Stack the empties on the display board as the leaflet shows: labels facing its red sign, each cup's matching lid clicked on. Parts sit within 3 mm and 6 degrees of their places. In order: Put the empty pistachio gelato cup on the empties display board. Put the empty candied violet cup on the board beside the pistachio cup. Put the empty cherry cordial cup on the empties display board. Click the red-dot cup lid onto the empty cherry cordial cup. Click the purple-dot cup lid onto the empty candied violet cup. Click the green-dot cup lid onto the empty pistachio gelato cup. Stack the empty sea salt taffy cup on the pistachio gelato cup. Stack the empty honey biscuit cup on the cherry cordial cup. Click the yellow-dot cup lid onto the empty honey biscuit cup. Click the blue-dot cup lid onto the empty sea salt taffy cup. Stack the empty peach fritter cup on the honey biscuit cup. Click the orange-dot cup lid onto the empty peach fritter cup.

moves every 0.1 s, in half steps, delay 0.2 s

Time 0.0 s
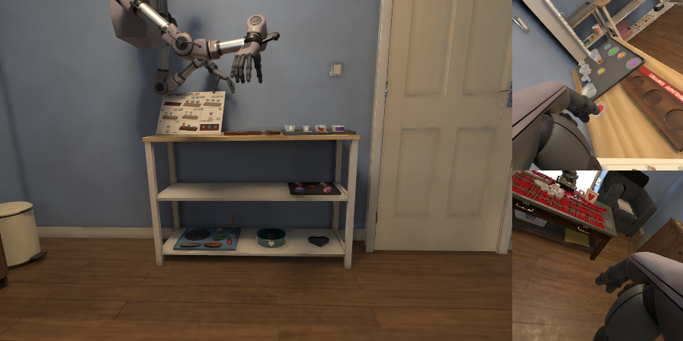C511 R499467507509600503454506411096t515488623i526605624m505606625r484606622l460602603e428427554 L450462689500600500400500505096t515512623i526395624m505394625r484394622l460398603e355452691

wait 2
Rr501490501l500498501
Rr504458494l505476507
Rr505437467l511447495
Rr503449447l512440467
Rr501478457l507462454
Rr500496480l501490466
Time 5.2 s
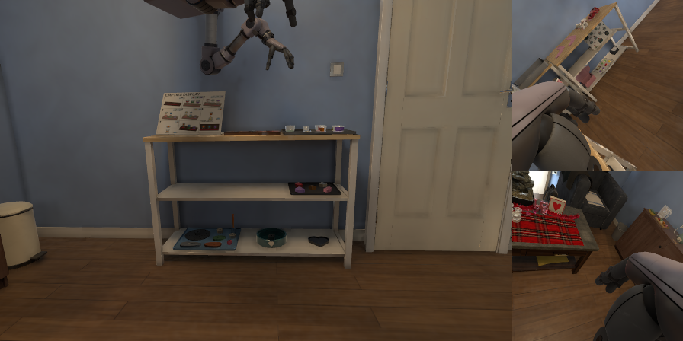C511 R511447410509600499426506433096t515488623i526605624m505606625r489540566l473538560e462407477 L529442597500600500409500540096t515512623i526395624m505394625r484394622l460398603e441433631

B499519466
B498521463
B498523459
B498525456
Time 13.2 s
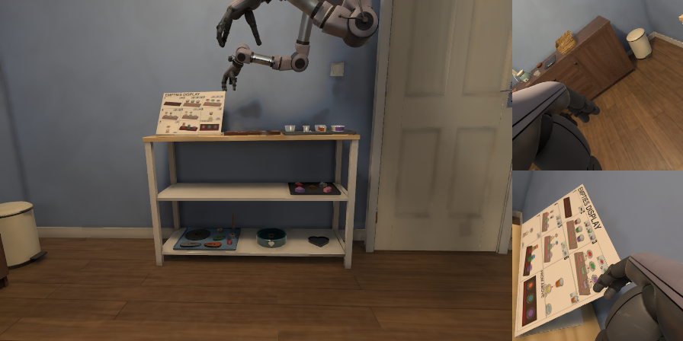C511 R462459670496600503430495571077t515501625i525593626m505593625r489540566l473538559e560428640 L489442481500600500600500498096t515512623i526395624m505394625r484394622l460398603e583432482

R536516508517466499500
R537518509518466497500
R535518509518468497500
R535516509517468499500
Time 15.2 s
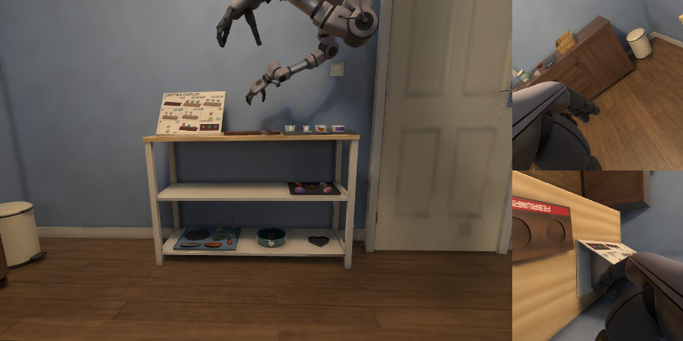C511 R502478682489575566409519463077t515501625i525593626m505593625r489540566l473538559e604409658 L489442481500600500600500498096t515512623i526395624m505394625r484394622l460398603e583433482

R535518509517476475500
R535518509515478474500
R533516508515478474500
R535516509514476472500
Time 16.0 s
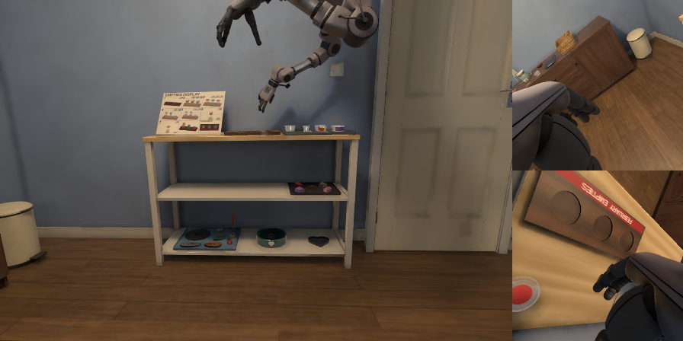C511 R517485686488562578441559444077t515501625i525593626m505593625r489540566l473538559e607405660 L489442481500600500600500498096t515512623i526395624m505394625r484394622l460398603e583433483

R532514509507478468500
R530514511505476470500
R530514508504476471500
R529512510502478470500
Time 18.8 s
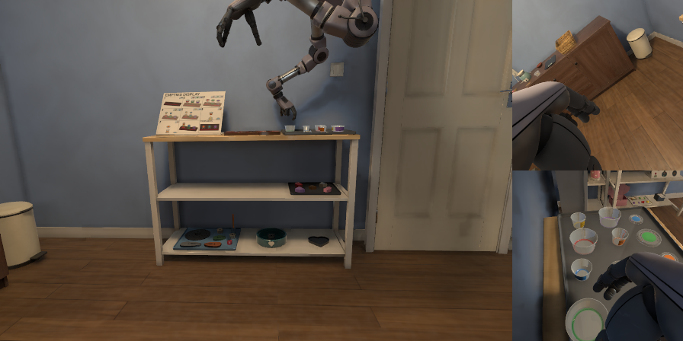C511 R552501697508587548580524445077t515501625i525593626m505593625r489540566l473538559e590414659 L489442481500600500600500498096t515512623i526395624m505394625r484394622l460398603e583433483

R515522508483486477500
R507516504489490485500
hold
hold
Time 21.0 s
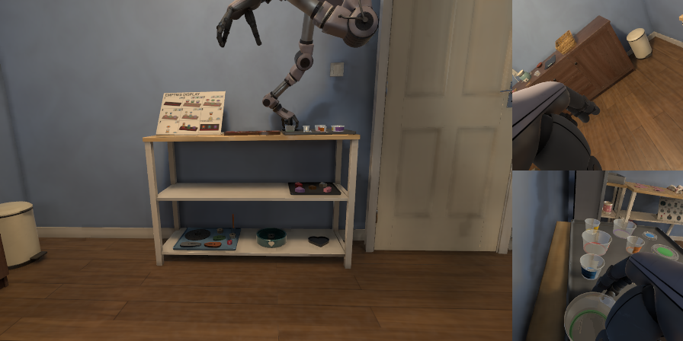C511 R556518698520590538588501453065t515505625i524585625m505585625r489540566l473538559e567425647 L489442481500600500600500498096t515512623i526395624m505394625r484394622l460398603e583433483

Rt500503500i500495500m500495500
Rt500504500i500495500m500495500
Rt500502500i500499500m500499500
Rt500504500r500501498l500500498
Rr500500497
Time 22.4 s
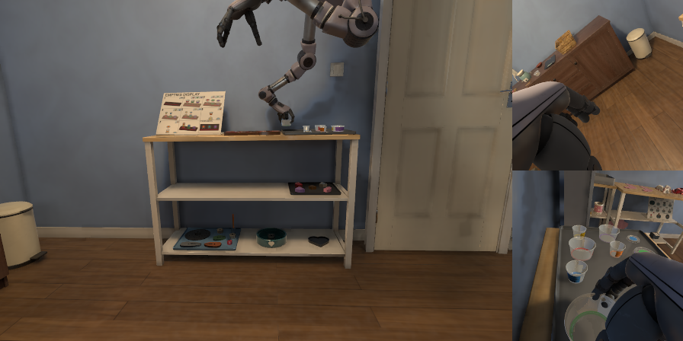C511 R547508692522590536584501446057t515508625i523580626m505579625r489541561l473539555e570424649 L489442481500600500600500498096t515512623i526395624m505394625r484394622l460398603e583433483

R441500461499538499500
R450500466500538500500
R454500473500538500500
R460500475500538500500
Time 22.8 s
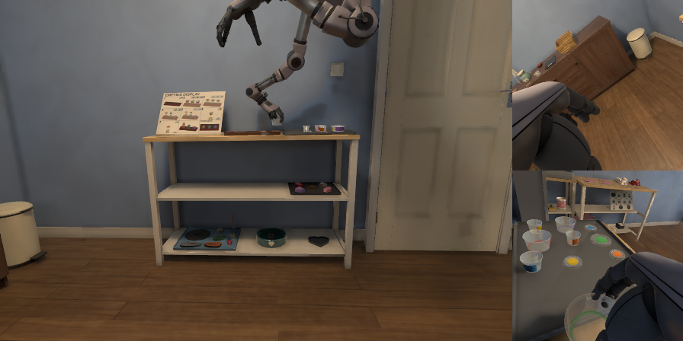C511 R532507682531590529568500427057t515508625i523580626m505579625r489541561l473539555e554425645 L489442481500600500600500498096t515512623i526395624m505394625r484394622l460398603e583433483

R462498477500538500500
R466498481499538501500
R468500482499538501500
R469500483500538500500
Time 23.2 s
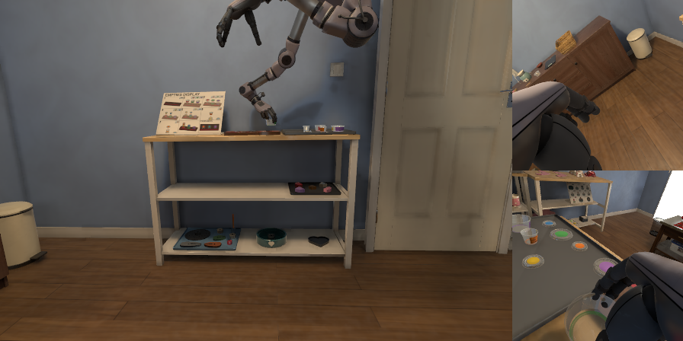C511 R523507676539590520545501411057t515508625i523580626m505579625r489541561l473539555e543422646 L489442481500600500600500498096t515512623i526395624m505394625r484394622l460398603e583433483

R471500482500538500500
R472500483501538501500
R475500486501536501500
R478500486499536501500
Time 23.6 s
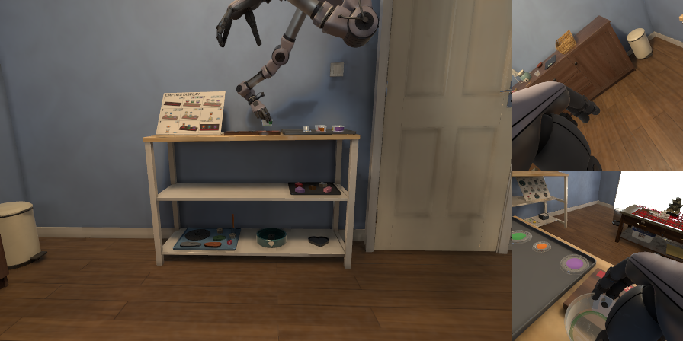C511 R516507671542590508517501402057t515508625i523580626m505579625r489541561l473539555e535418647 L489442481500600500600500498096t515512623i526395624m505394625r484394622l460398603e583433483

R475500486499536501500
R477500487499538501500
R478500486499538501500
R481500488500538500500
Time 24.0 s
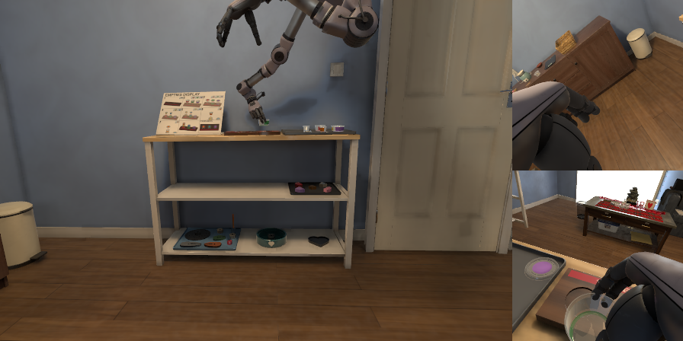C511 R511507668543590497490501401057t515508625i523580626m505579625r489541561l473539555e535416650 L489442481500600500600500498096t515512623i526395624m505394625r484394622l460398603e583433482

R479500487500538500500
R479500487499538501500
R481502488499538501500
R482502487500538500500
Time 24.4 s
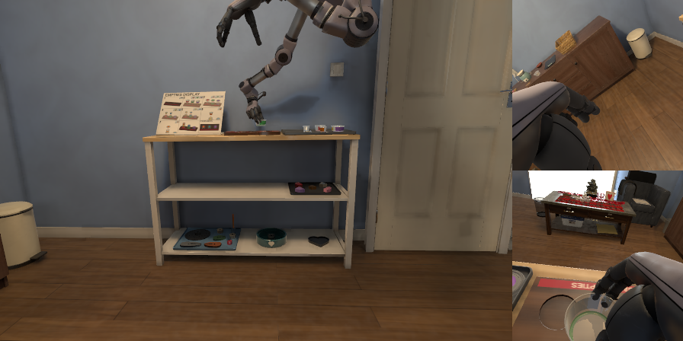C511 R506507664540590485462501407057t515508625i523580626m505579625r489541561l473539555e541417653 L489442481500600500600500498096t515512623i526395624m505394625r484394622l460398603e583433482

R482502487501538501500
R484502488500538503500
R484504488499536501500
R482504487500536500500
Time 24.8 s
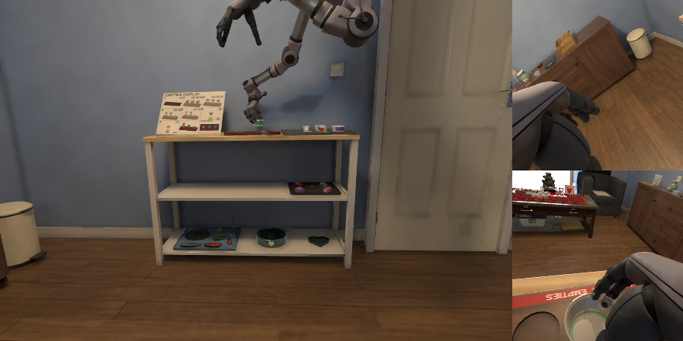C511 R502507661535590475441501420057t515508625i523580626m505579625r489541561l473539555e551418655 L489442481500600500600500498096t515512623i526395624m505394625r484394622l460398603e583432482

R482506487501538501500
R485508490501538501500
R485510490499538501500
R487514491499534501500
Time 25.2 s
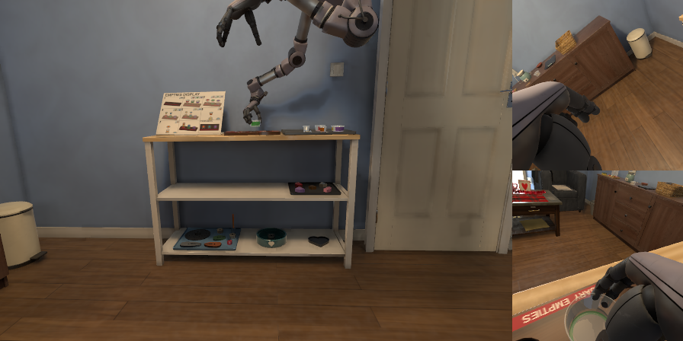C511 R497508658526591466419501442057t515508625i523580626m505579625r489541561l473539555e560419656 L489442481500600500600500498096t515512623i526395624m505394625r484394622l460398603e583432482

R490516491501528501500
R494512495501518501500
hold
hold
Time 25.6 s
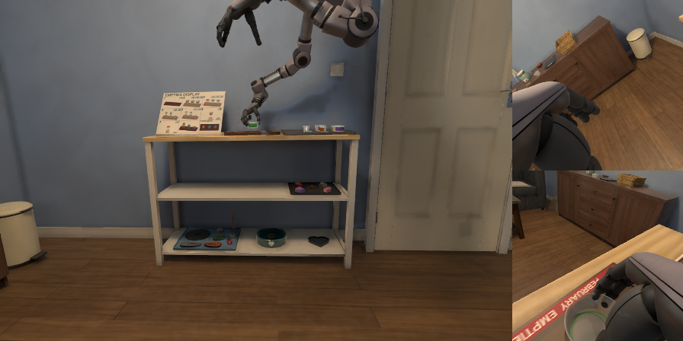C511 R494510656516591461407501464057t515508625i523580626m505579625r489541561l473539555e566420655 L489442481500600500600500498096t515512623i526395624m505394625r484394622l460398603e583433483

hold
R498502496500492500500
R498504493499484501500
R498506493500480503500
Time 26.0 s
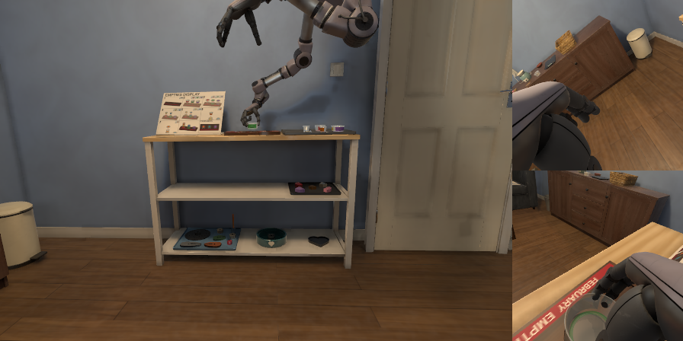C511 R494511655515591460406501467057t515508625i523580626m505579625r489541561l473539555e567421655 L489442481500600500600500498096t515512623i526395624m505394625r484394622l460398603e583433483

R500506494501482501500
R501508496500488500500
R499510499
R500512500
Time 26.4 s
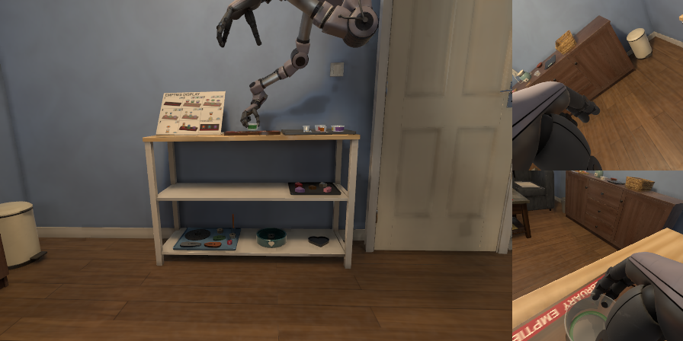C511 R494512654518591463411500455057t515508625i523580626m505579625r489541561l473539555e562421653 L489442481500600500600500498096t515512623i526395624m505394625r484394622l460398603e583433483

R500512500
R501512501
R500508500
hold
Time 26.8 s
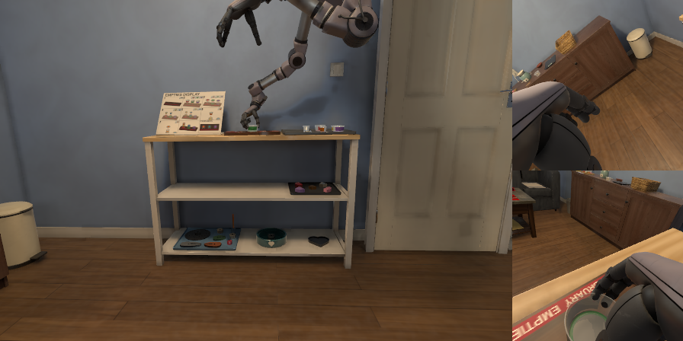C511 R494515654519591463412499453057t515508625i523580626m505579625r489541561l473539555e558422652 L489442481500600500600500498096t515512623i526395624m505394625r484394622l460398603e583433483

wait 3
Rt500503500m500498500
R500500500t500501500i500499500m500499500
Rt500499500i500501500m500501500
hold
Rt500499500i500501500m500501500
Rt500499500i500502500m500501500
Rt500497500i500503500m500503500
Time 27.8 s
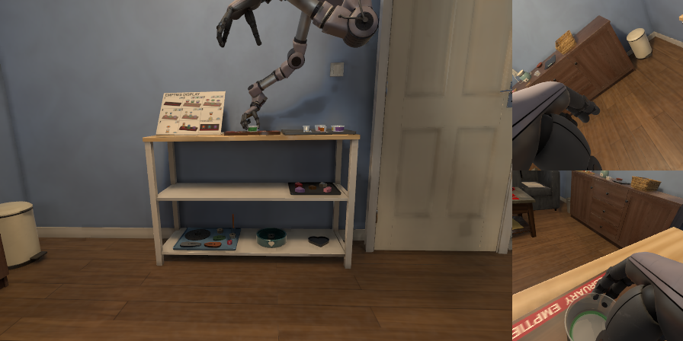C511 R494516654519591463412500453060t515506625i524581626m505581625r489541561l473539555e557422652 L489442481500600500600500498096t515512623i526395624m505394625r484394622l460398603e583433483

Rt500493500i501508500m500509500r500500502l500500501
Rt500491500i501512500m500512500r500499503l500499503
Rt500494500i501509500r500499504
Rt500498500m500505500l500499503
Rt500501500r500500502
R500498500t500502500
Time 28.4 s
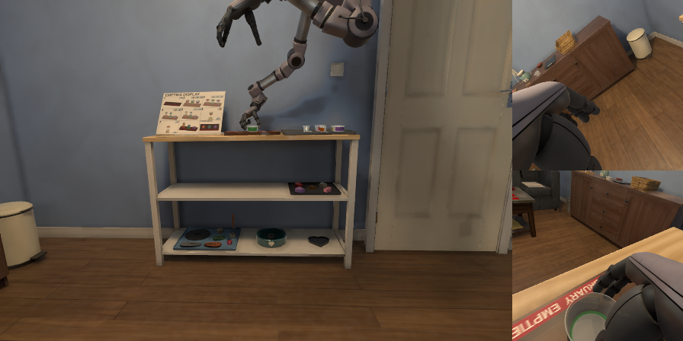C511 R494516654519591463412499453080t515498625i525593626m505592625r489540564l473538558e557422652 L489442481500600500600500498096t515512623i526395624m505394625r484394622l460398603e583433483

R500490500r500500501
R501478501
R501460501503504500500
R506448502504510501500
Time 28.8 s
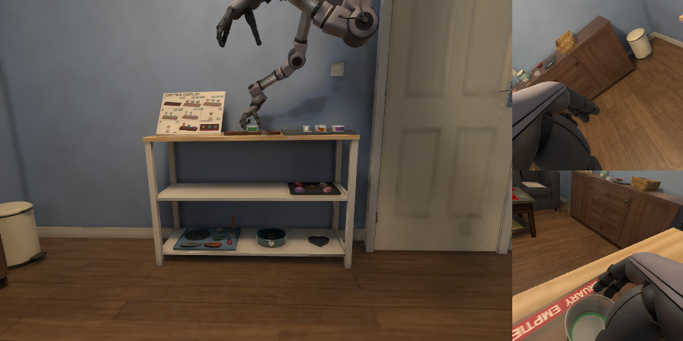C511 R494514654519591463412500453079t515500625i525593626m505594625r489540566l473537559e558422652 L489442481500600500600500498096t515512623i526395624m505394625r484394622l460398603e583433483

R520452502507520504500
R536464502512530505500
R549478498514534505500
R552488498514534505500
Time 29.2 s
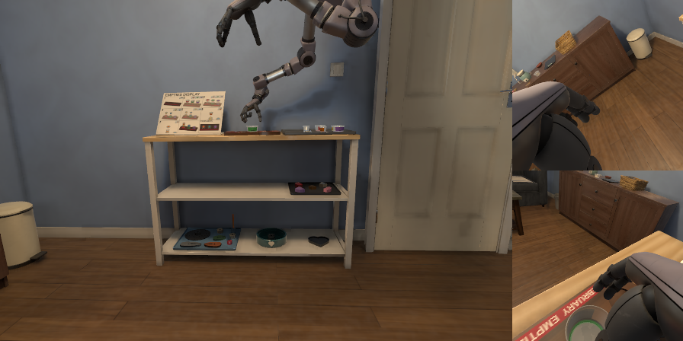C511 R496504655514593466407501463079t515500625i525593626m505594625r489540566l473537559e573419658 L489442481500600500600500498096t515512623i526395624m505394625r484394622l460398603e583432482

R555494501514534505500
R554498502514534505500
R552500501516532503500
R551500500514530502500
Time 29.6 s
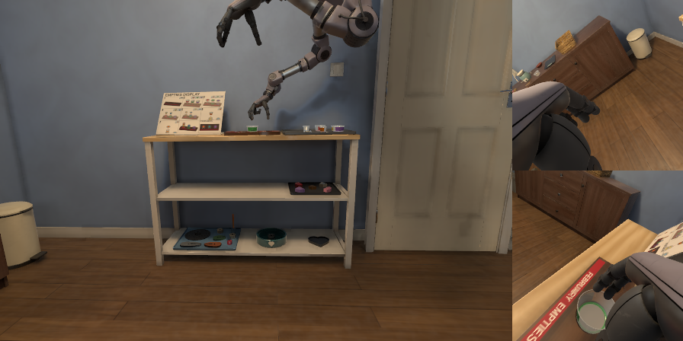C511 R506502655505596473401501484079t515500625i525593626m505594625r489540566l473537559e594412660 L489442481500600500600500498096t515512623i526395624m505394625r484394622l460398603e583432482

R548502500514530499500
R550504501515528498500
R548504500515528498500
R550504501515528498500
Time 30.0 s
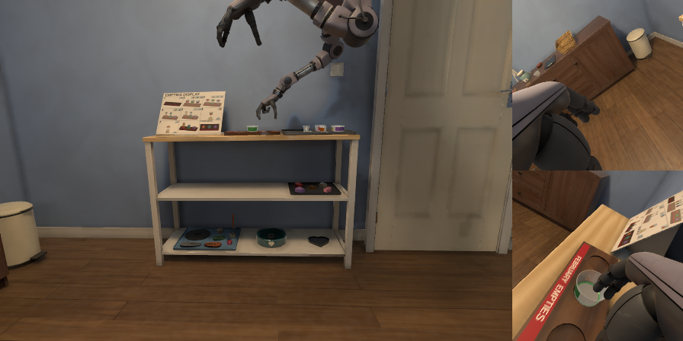C511 R518501656499599484401500510079t515500625i525593626m505594625r489540566l473537559e609410653 L489442481500600500600500498096t515512623i526395624m505394625r484394622l460398603e583432482

R552506501515528498500
R557506502517530496500
R560504502517532493500
R561504503518532492500
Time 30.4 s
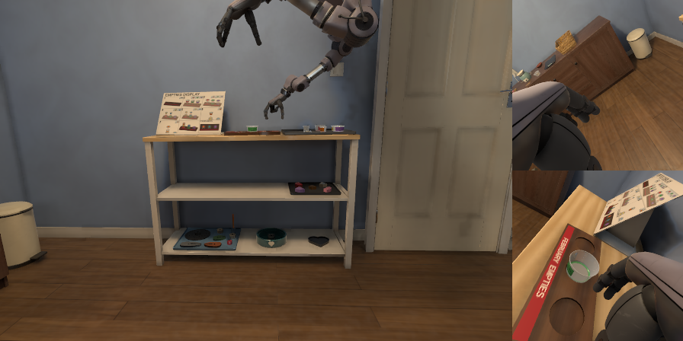C511 R529502656498600496405500530079t515500625i525593626m505594625r489540566l473537559e619409643 L489442481500600500600500498096t515512623i526395624m505394625r484394622l460398603e583432482

R561504503518532492500
R565504502518530489500
R570504503518530489500
R571504504518530486500
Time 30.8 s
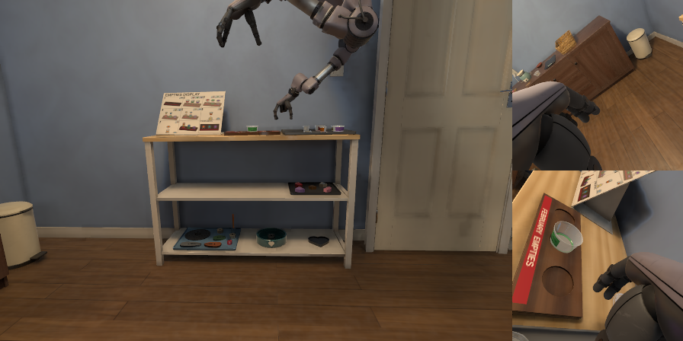C511 R543502657505600508415500552079t515500625i525593626m505594625r489540566l473537559e626407635 L489442481500600500600500498096t515512623i526395624m505394625r484394622l460398603e583433483

R577504504519530485500
R577504504517526483500
R582504504517526481500
R587504505519526479500
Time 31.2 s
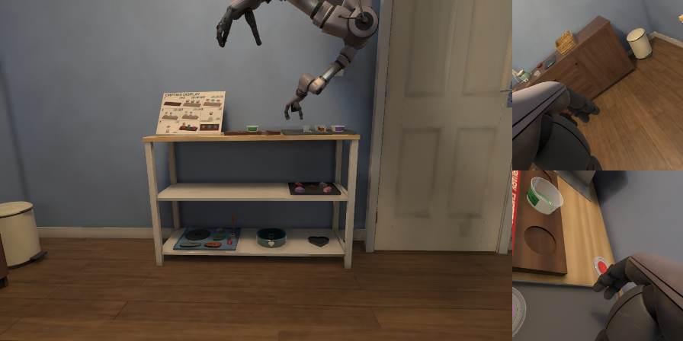C511 R557503658516597518427500568079t515500625i525593626m505594625r489540566l473537559e631406626 L489442481500600500600500498096t515512623i526395624m505394625r484394622l460398603e583433483

R592506504518522476500
R597506505518520473500
R601506507518518473500
R601506507518514473500
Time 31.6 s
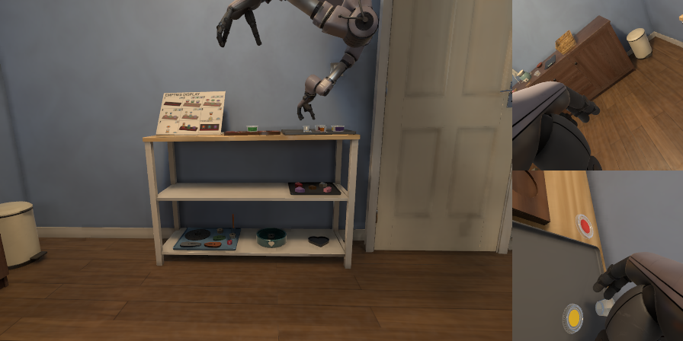C511 R576503660534590526440500580079t515500625i525593626m505594625r489540566l473537559e634404619 L489442481500600500600500498096t515512623i526395624m505394625r484394622l460398603e583433483

R605506508517512472500
R601506507515510471500
R598508507514508472500
R595512507514506472500
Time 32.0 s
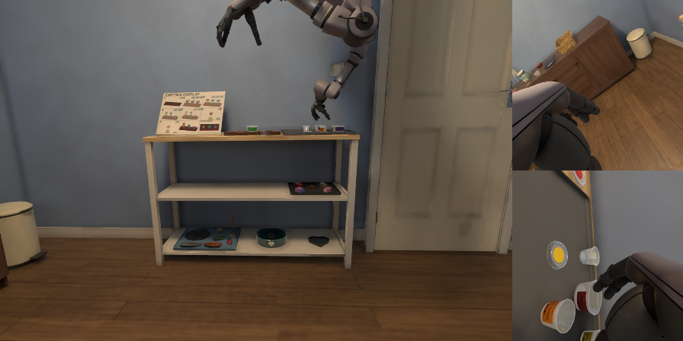C511 R602504661557576532451500587079t515500625i525593626m505594625r489540566l473537559e635403615 L489442481500600500600500498096t515512623i526395624m505394625r484394622l460398603e583433483

R578516505511504478500
R550518501508504485500
R526512501
R507504501
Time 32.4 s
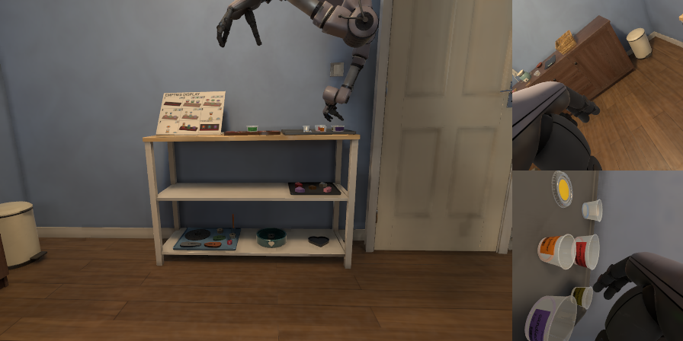C511 R621507663570561536454500589079t515500625i525593626m505594625r489540566l473537559e635404613 L489442481500600500600500498096t515512623i526395624m505394625r484394622l460398603e583433483

hold
hold
R499524499
R499548499
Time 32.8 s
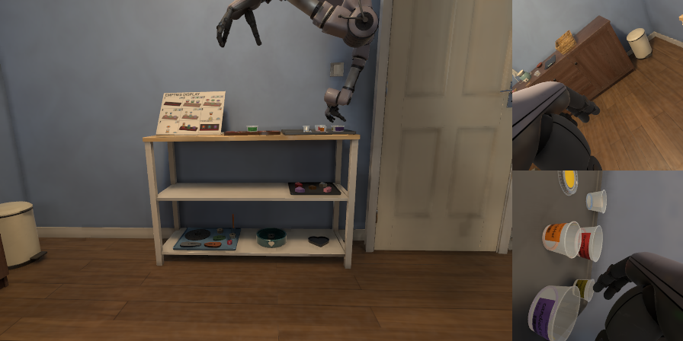C511 R623508663572560536455500589079t515500625i525593626m505594625r489540566l473537559e634405613 L489442481500600500600500498096t515512623i526395624m505394625r484394622l460398603e583433483

R499550499
R500540500
R500526500
R499514501
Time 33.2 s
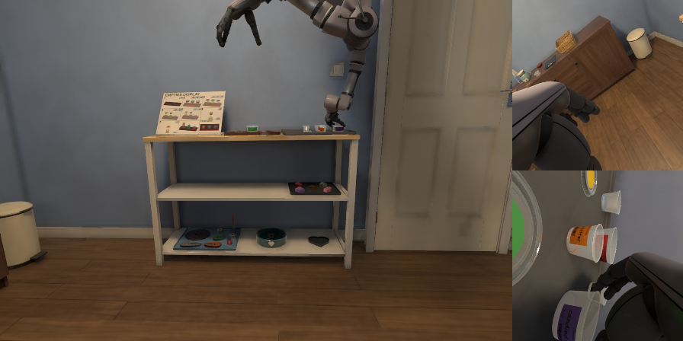C511 R623516663572560536455500589079t515500625i525593626m505594625r489540566l473537559e628411612 L489442481500600500600500498096t515512623i526395624m505394625r484394622l460398603e583433483

R500506500
hold
hold
hold
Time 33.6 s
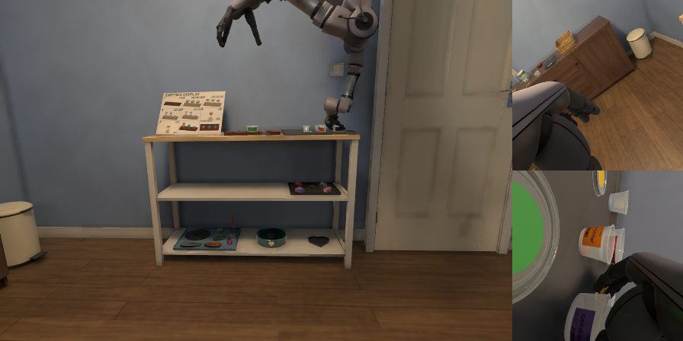C511 R623519663572560536455500589079t515500625i525593626m505594625r489540566l473537559e625414612 L489442481500600500600500498096t515512623i526395624m505394625r484394622l460398603e583433483

Rt500501500m500498500
Rt500504500i500497500m500495500
hold
Rt500504500i500497500m500495500
Rt500504500i500497500m500495500
Ri500496500m500495500
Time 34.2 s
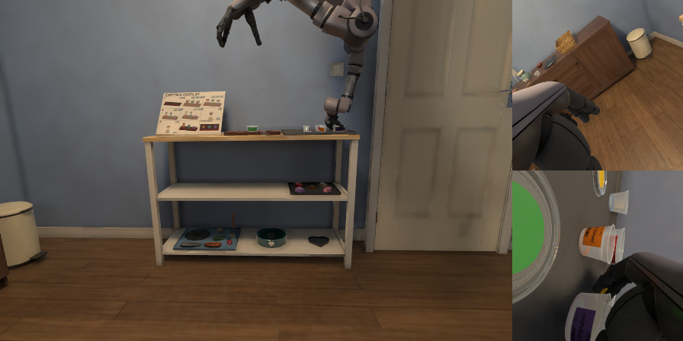C511 R623519663572560536455500589072t515503625i524591626m505589625r489540566l473537559e625414612 L489442481500600500600500498096t515512623i526395624m505394625r484394622l460398603e583433483

Rt500503500m500495500
Rt500504500i500496500m500495500
Ri500496500m500495500
Rt500499500i500496500m500500499
Ri500496500m500501500
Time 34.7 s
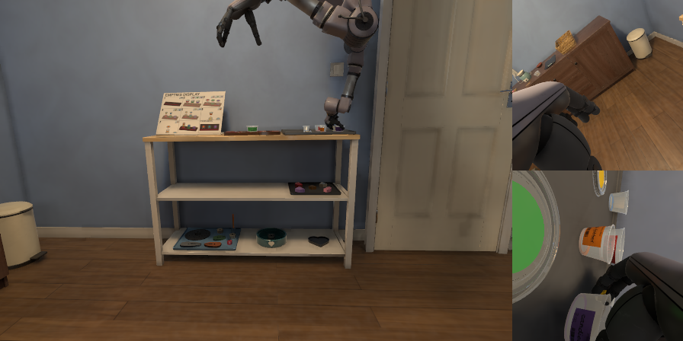C511 R623519663572560536455500589062t515507625i524586626m505582626r489540566l473537559e625414612 L489442481500600500600500498096t515512623i526395624m505394625r484394622l460398603e583433483

Ri500496500
Ri500496500
Ri500495500
Ri500495500
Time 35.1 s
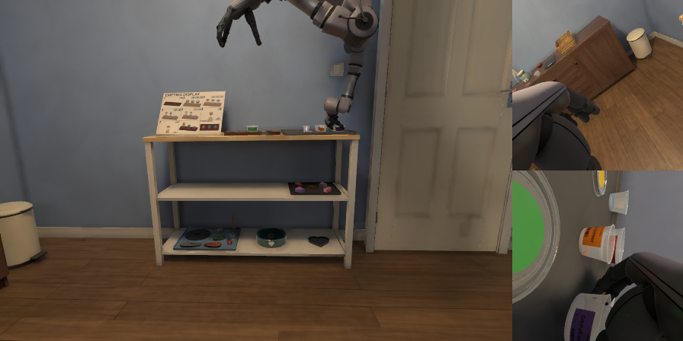C511 R623519663572560536455500589061t515506625i524581626m505583625r489540566l473537559e625414612 L489442481500600500600500498096t515512623i526395624m505394625r484394622l460398603e583433483

Rt500504500i500499500m500498500
Rt500506500r500500498l500500498
R500496500m500497499r500500497
R500490500i500497499l500500497
R499468501i500496499r500500497
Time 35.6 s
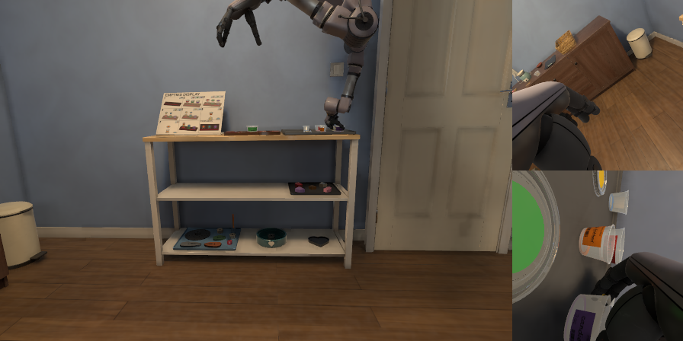C511 R623519663572560536455500589059t515506625i523579626m505582626r489540565l473537559e625414612 L489442481500600500600500498096t515512623i526395624m505394625r484394622l460398603e583433483

R492448501m500498500r500501498l500501498
R460446497501502499500t500505500r500501498
R426456493
R402476490500504500500
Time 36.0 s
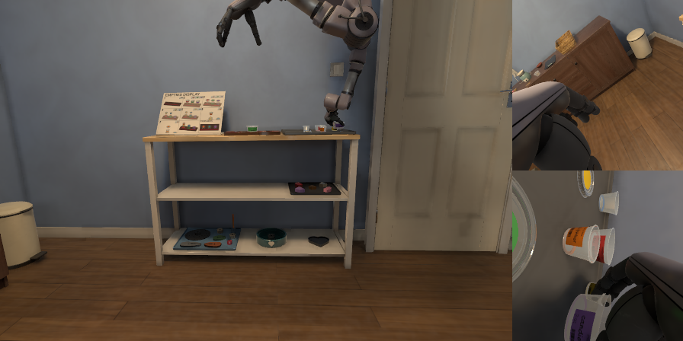C511 R622512663572560536455500589058t515507624i523579625m505581625r489540562l473538556e630409613 L489442481500600500600500498096t515512623i526395624m505394625r484394622l460398603e583432482

R396490491500504500500
R393500491500504500500
R396502491500504500500
R395504489501504499500
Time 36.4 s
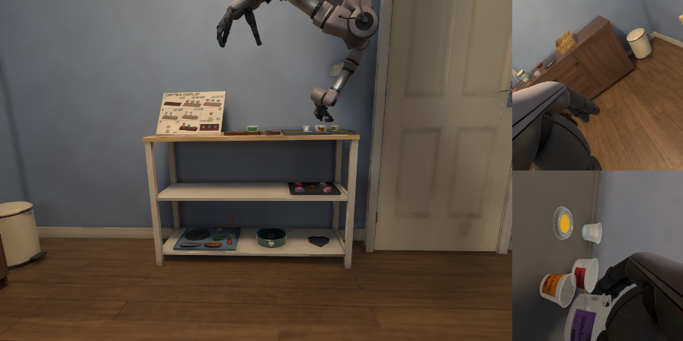C511 R603506661573560534457500590058t515507624i523579625m505581625r489541561l473538555e627412611 L489442481500600500600500498096t515512623i526395624m505394625r484394622l460398603e583433483

R392504490501504499500
R393502491500504500500
R398502492500504500500
R396502491500504500500
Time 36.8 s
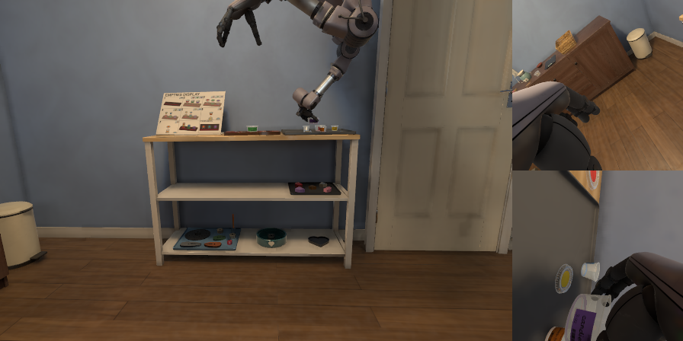C511 R580507659574559532460500592058t515507624i523579625m505581625r489541561l473538555e613423609 L489442481500600500600500498096t515512623i526395624m505394625r484394622l460398603e583433483

R395502489500504500500
R396502491500504500500
R393504491499504501500t501504500
R395502489499504501500
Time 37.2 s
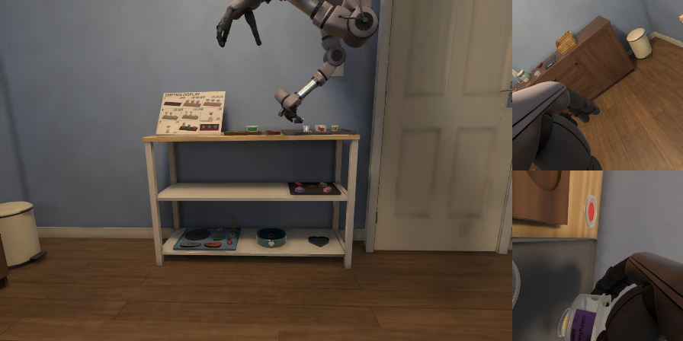C511 R558507657575559530463500593058t515507624i523579625m505581625r489541561l473538555e596431608 L489442481500600500600500498096t515512623i526395624m505394625r484394622l460398603e583433483

R395504489500504500500
R396508491500504500500
R400512492499504501500
R424520492499504501500
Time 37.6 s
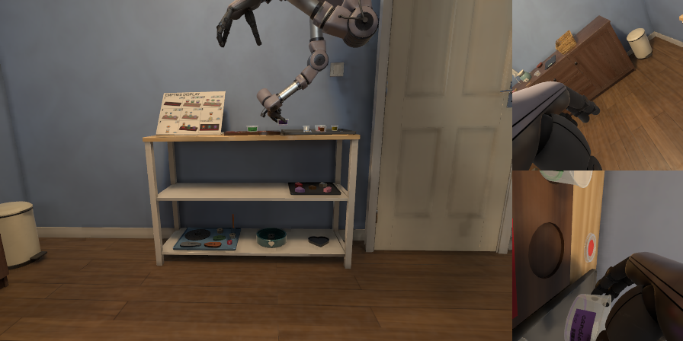C511 R536508655576559527466500594058t515507624i523579625m505581625r489541561l473538555e575435607 L489442481500600500600500498096t515512623i526395624m505394625r484394622l460398603e583433483

R453526496
R480518498
hold
R500500500
